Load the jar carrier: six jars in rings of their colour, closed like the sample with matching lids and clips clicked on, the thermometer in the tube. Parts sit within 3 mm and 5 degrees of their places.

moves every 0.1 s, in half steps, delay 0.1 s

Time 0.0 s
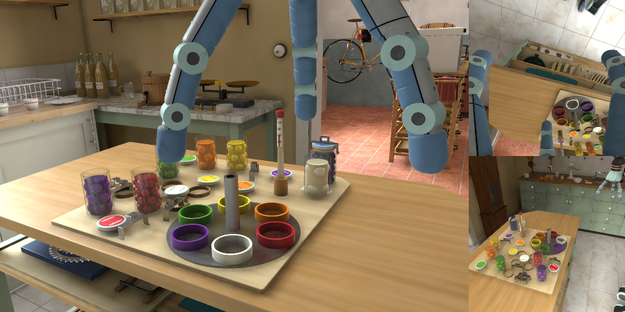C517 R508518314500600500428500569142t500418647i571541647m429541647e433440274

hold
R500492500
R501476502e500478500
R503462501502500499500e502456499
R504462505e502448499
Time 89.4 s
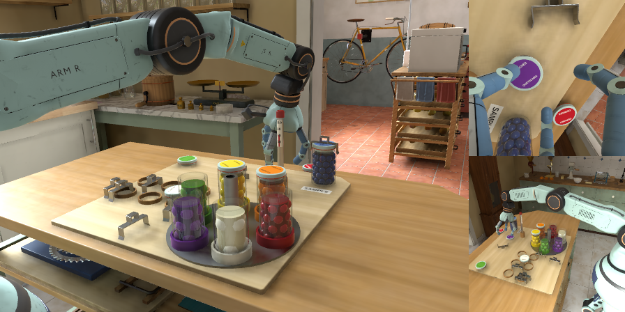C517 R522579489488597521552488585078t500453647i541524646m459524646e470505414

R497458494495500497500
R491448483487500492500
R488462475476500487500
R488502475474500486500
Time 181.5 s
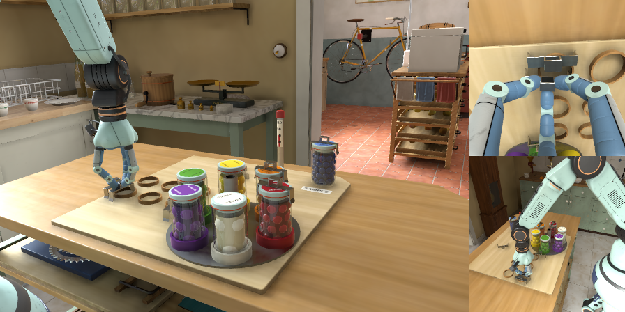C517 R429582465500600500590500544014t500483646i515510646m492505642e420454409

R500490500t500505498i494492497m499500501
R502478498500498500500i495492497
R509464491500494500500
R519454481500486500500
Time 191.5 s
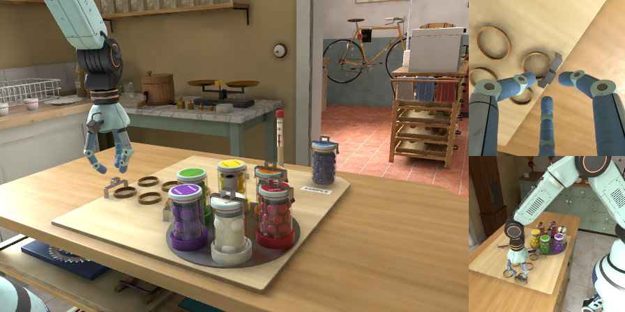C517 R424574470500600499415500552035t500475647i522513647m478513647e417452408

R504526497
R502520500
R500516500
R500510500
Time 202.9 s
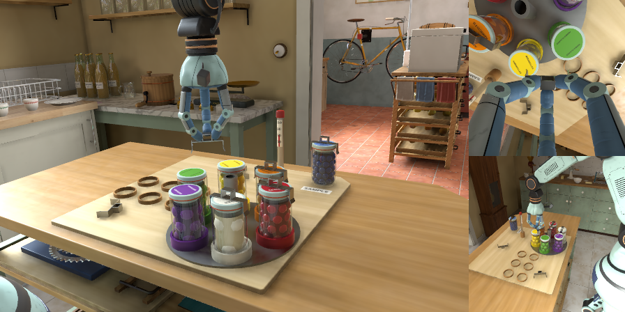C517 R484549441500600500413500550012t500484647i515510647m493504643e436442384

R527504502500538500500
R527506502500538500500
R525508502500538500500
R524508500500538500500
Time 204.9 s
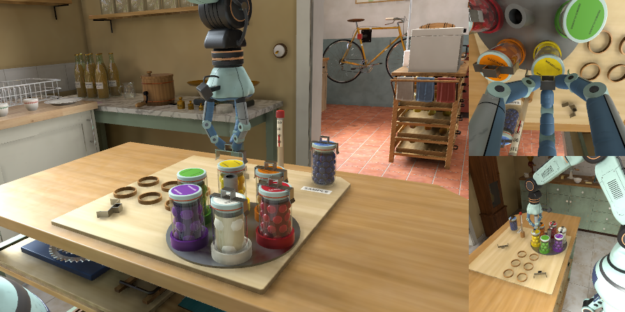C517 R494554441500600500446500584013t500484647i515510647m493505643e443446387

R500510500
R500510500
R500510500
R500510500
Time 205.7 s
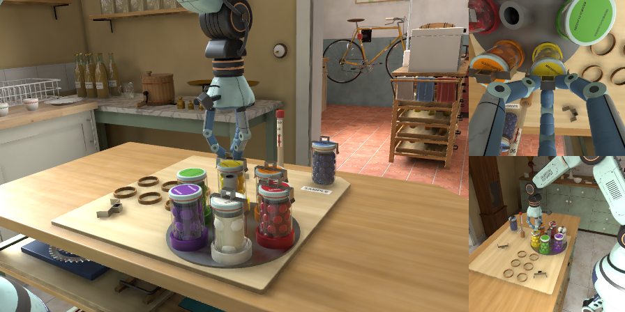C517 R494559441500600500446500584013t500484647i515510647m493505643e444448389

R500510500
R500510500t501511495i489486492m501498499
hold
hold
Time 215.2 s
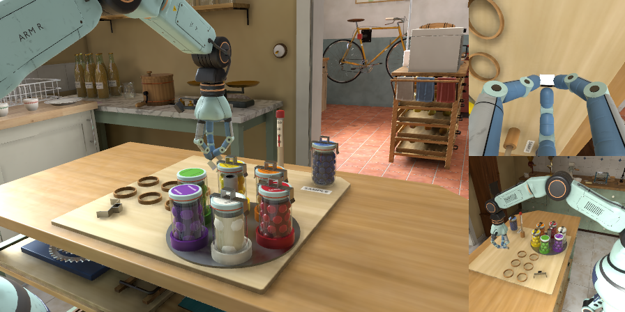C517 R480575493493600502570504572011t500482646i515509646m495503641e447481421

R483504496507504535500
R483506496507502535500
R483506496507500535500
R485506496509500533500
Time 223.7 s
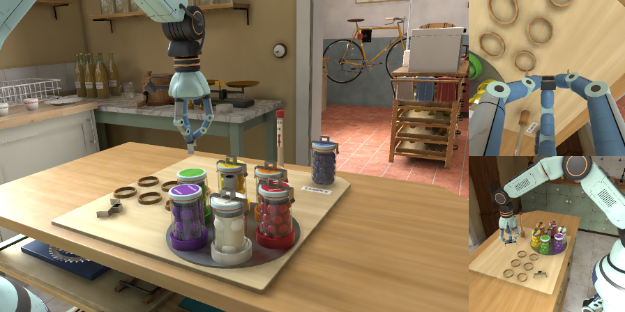C517 R470558476500600500547500588013t500484647i517510647m493505643e436457406

R506476406498460500500m503498498
R506480406498460500500
R508480406498460500500
R508482406498460500500
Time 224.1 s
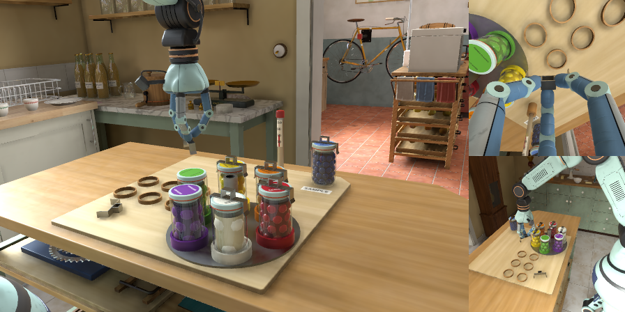C517 R472552455500600500518499598013t500484646i517510647m494505643e433445391

R506484406498460500500
R506488408498460500500
R508490406498460500500
R506494408498460500500m502499499
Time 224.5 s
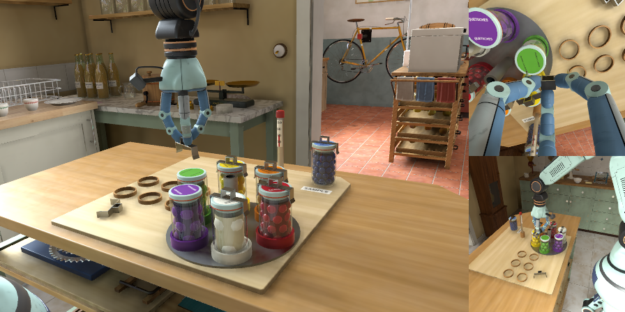C517 R473549434500600501487499599013t500484646i517510647m494505643e429437378

R507498412498462500500
R506506422498466500500
R505514437498472500500
R504524457498482498500
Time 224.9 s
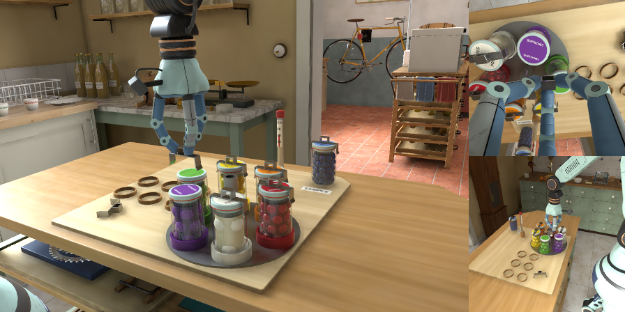C517 R474549415499600500460499592013t500484646i517510647m493505643e425433367

R503526477498490498500
R501518492
Rt501510496i489487493m501499500
hold
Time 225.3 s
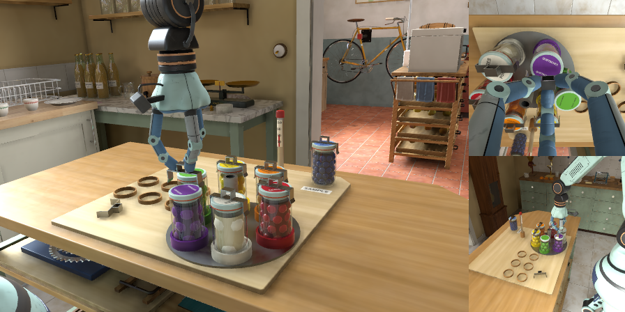C517 R475553409500600500451500587013t500484646i517510647m493505643e426433367

hold
R500500498500504500500
R501504496500508500500
R503506495500508500500
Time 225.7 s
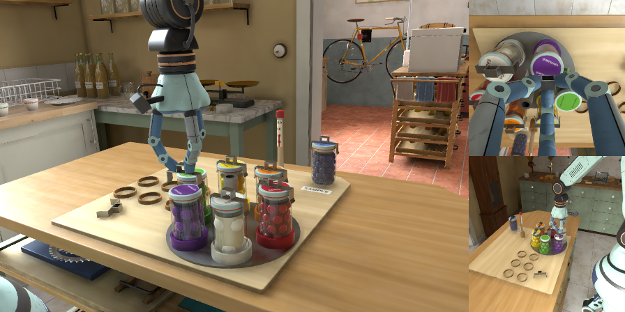C517 R475554408500600499453500588013t500484647i517509647m493505643e426433367

R502508498
R500510500
R500510500
R500510500
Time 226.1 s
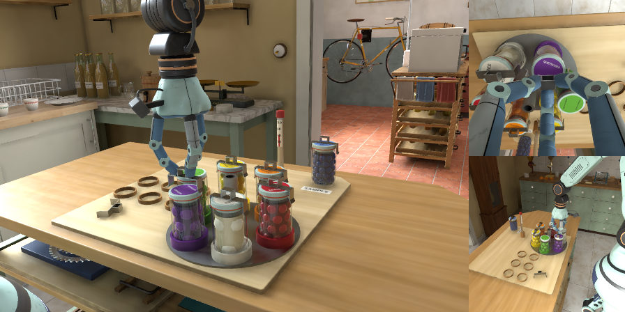C517 R475555408500600499455500589013t500484647i517509647m493505643e427433367

R500512500
R500512500
R500510500
R500510500
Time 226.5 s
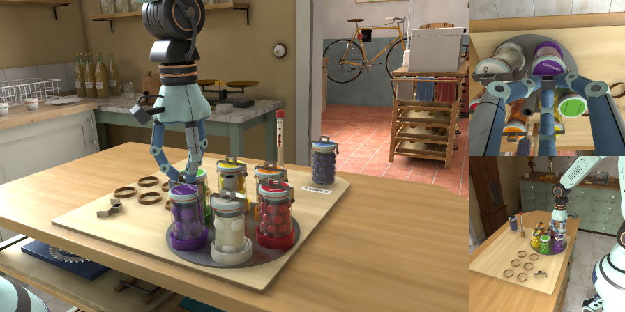C517 R475558408500600499455501589013t500484647i517509647m493505643e428434369

R500510500
R500510500
R500510500
R498508500
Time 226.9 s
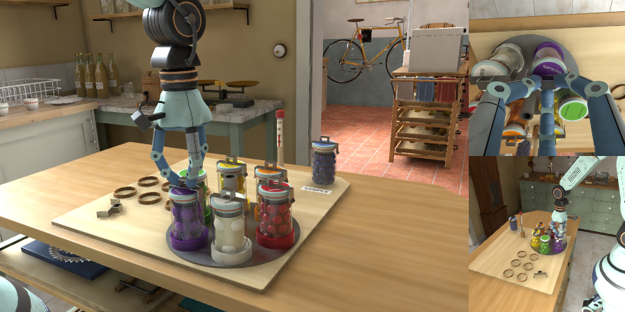C517 R475560408500600499455501589013t500484647i517509647m493505643e430435370

hold
hold
R500510500
R500516500
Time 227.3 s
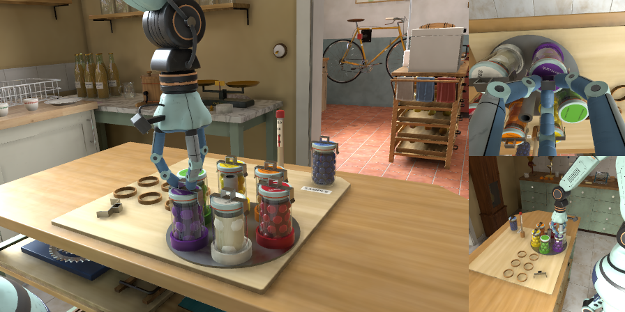C517 R475561408500600499455501589013t500484647i517509647m493505643e430435370

R500520500
R500526500i487493494m504497497
hold
hold
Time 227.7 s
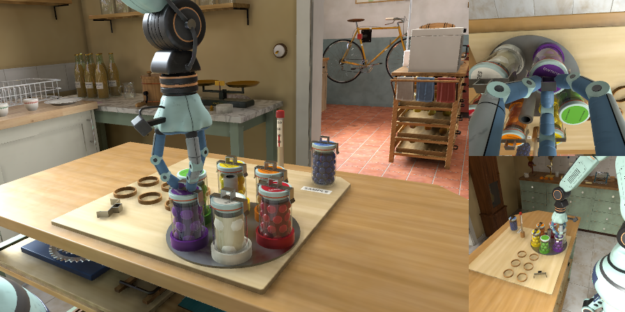C517 R475562408500600499455501589012t500485646i517511645m493505643e431435371

hold
R498508502t500507497i490493496m503497498
R498496502t500502499i497498499m501499499
R500494500502502500500t500499500i501500500m499501500
R500494500t500497500i503501500m497502501
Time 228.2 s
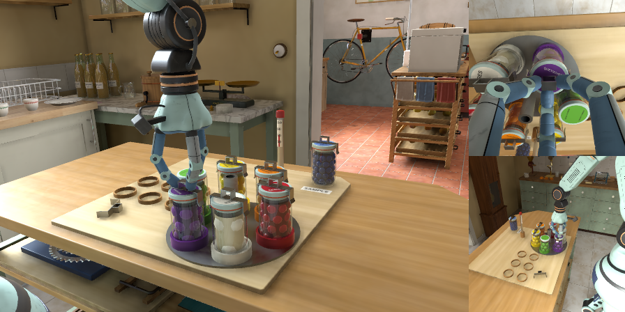C517 R475561408500600499455501589014t500484646i517512646m493505643e430435370

Rt500495499i504502499m496503500
R500496500t500493500i506502500m491505502
Rm490505502
R500498500i500499501
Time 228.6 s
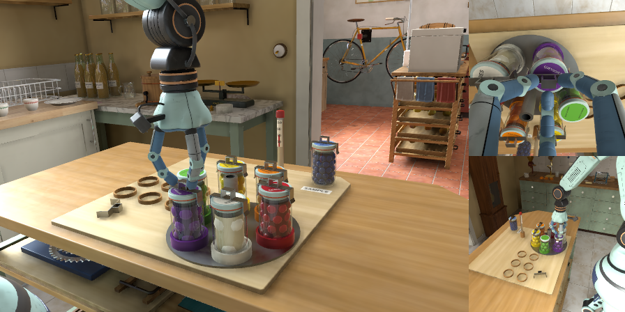C517 R475560408500600500456500590026t500478646i522514646m487509644e430435370

Rm494502502
Rm497501501
Rm498501501
hold
R500496500t500498500i502500500m498502500
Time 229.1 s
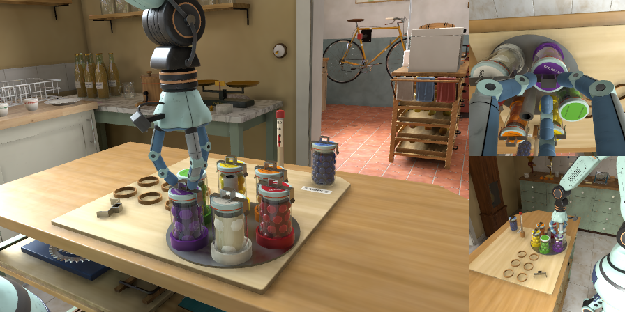C517 R475560408500600500456500590031t500476646i521512647m480511646e429435370

R500474500
R494452503500500502500m498501500
R473456522502498514500
R448476546504498526500
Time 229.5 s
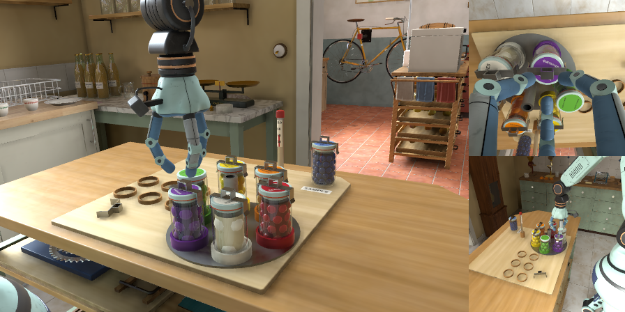C517 R474553409498600500456499590035t500474646i522512647m478513646e426433367

R431512565503500536500
R420542573504500540500
R416556575506500542500
R414560574507502544500
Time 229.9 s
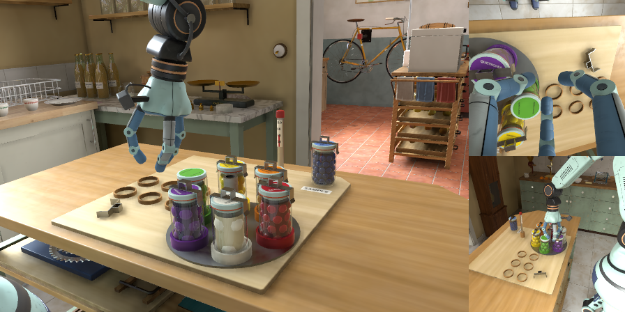C517 R457557423472596503457485589035t500474646i523513647m478513646e430436374

R414564572504506542500
R420566571504506540500
R427564564503506536500
R439558554503508530500
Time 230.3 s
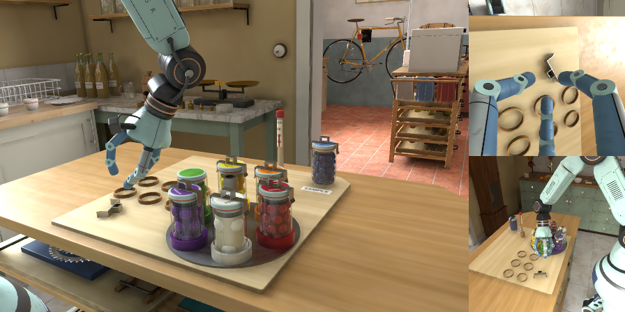C517 R439570439445583506467472590035t500474646i523513647m478513646e440447391

R455548537501506522500
R471538523500504514500
R487522510
R496508501
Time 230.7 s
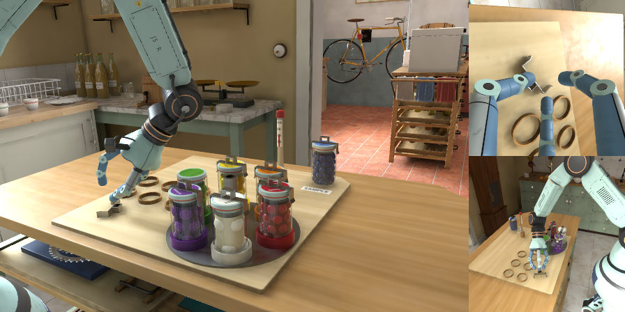C517 R430579446434575508474468591035t500474646i523513647m478513646e445458403

hold
hold
R500502500
R500504498500498502500
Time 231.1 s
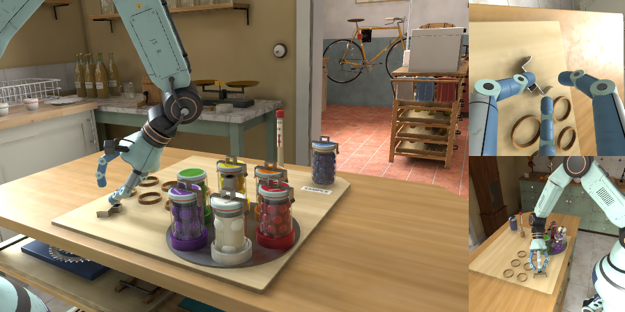C517 R430579446434575509475467591035t500474646i523513647m478513646e445458404

R501508496
R501510496502496500500
R502508498502496500500
R502508498
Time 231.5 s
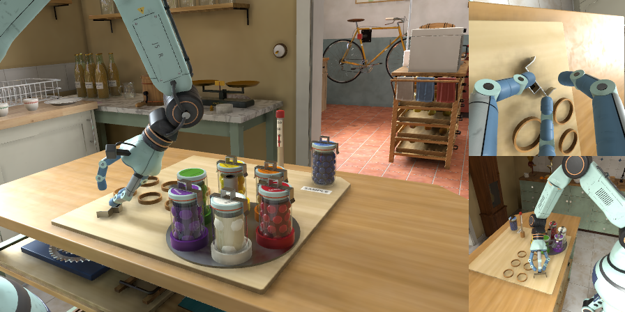C517 R430581445434574508473466590035t500474646i523513647m478513646e446460404

R502508498500498500500
R500510498
R500510498500498500500
R500510498
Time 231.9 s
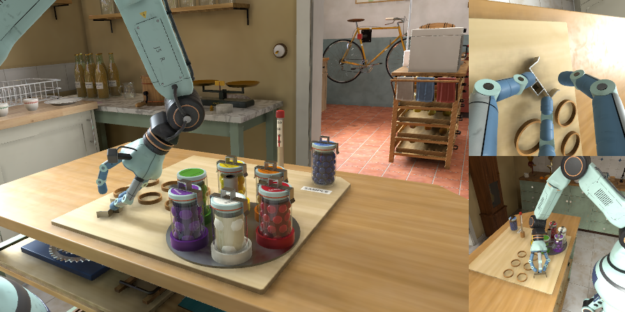C517 R430583445433574507472466590035t500474646i523513647m478513646e447461405

R500510500
R500510500
R500508500
R500508500
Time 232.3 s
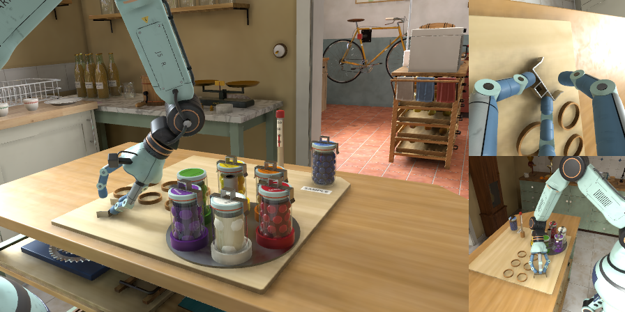C517 R430585445433574507471466590035t500474646i523513647m478513646e448463406

R500506500
R500504500
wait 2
Rt500504501i494497500m505497500
Rt500511501i489494500m510494500
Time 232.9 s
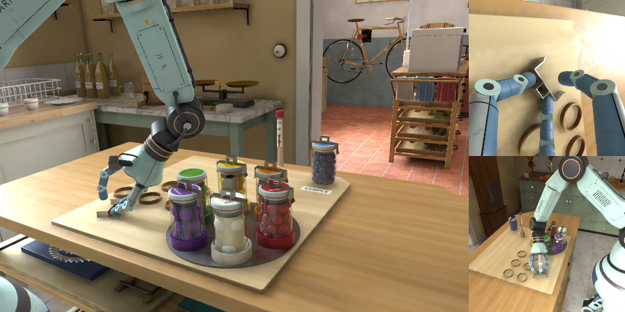C517 R430586445433574506471466590035t500475646i523513647m478513646e448463407

Rm510494500
Rt500503499i495497498m504497499
Rt500505496i493497495m508495495
Rt500508494i491495493m512491492
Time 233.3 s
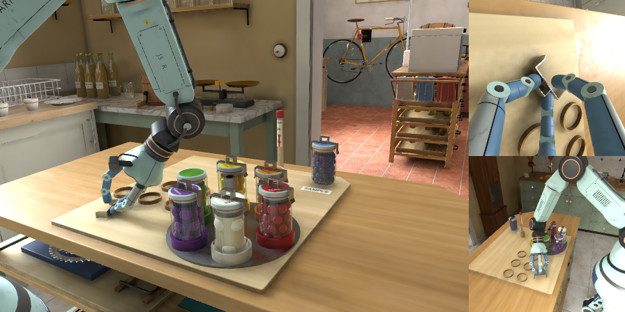C517 R430586445433574507471466590019t500482648i513507647m484510648e448464407

Rm511492493
Rt500509497i494497498m509491495
Rt500509497i498499500m507490496
Rm507489495
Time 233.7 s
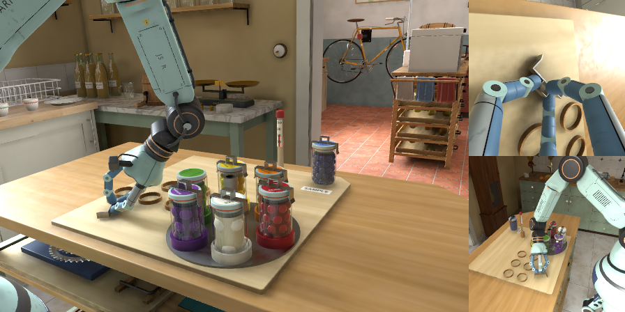C517 R430586445433574507471466590011t500483645i506503641m487511645e448463407

hold
R500496500
R500476500
R500456500500500498500i499499499m507488494
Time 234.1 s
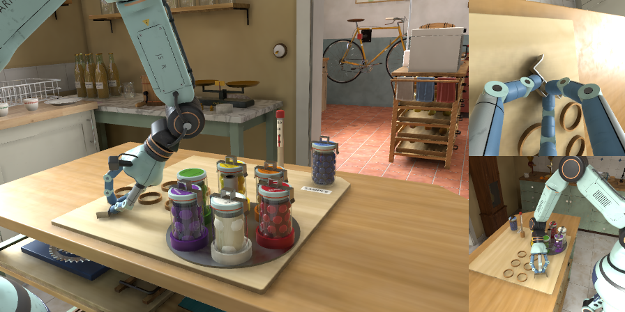C517 R430586445433574507471466590011t500483646i505503641m487511646e448463407

R498450502501498492500
R496454503502494484500
R494468503500492474500
R494484503499490468500
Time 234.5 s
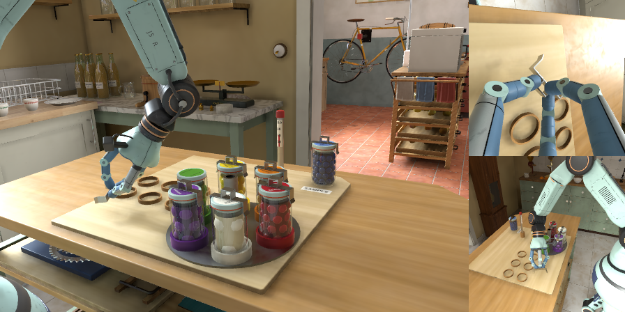C517 R430576445438579506467468589010t500483646i504503641m487510646e442455401

R495494505501490465500m506487495
R495496505501490464500
R492496503499492464500
R492498503499494464500
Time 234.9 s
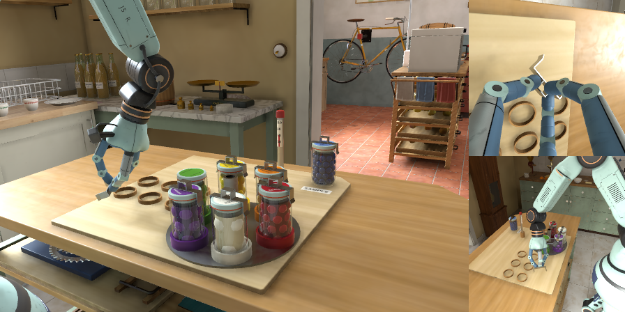C517 R429574446460592502454478586010t500482646i504503641m486510646e432448397

R492500503499496464500
R492500503499496466500
R492500503501496464500
R492500503499498464500
